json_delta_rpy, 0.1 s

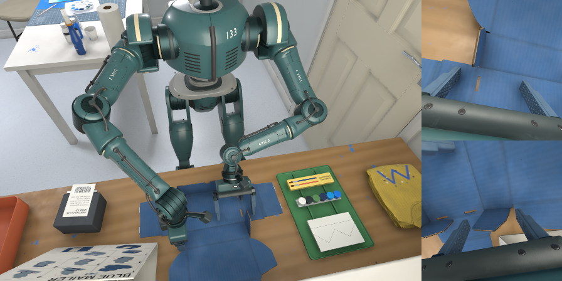R 559 -181 798, 1 1 -100, 100 -1 1, 85. L 518 8 758, 65 -2 -76, -3 -100 0, 110. Base. Camera 824 -136 1576, -61 11 -79, 19 98 0

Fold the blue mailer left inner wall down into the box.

{"right": {"position": {"x": -3.0, "y": 0.2, "z": -2.0}}}
